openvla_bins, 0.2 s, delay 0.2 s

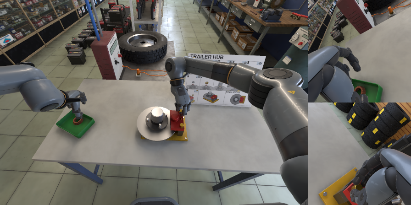R 138 35 649, -1 66 75, 32 72 -62, 12, tips 19 33 121, 25 58 123, 6 65 124, -14 43 57. L -320 31 566, 0 65 76, 29 73 -62, 29, tips 18 -16 108, 27 -78 109, 6 -44 75, -13 -40 66. Head -2 49. Camera 1482, 0 -66 -75

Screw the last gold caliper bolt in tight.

127 127 128 129 72 65 0 129 129 128 128 127 127 128 128 128 128 128 128 128 128 128 128 128 128 77 128 128 128 128 128 128 128 128 128 128 128 128 128 128
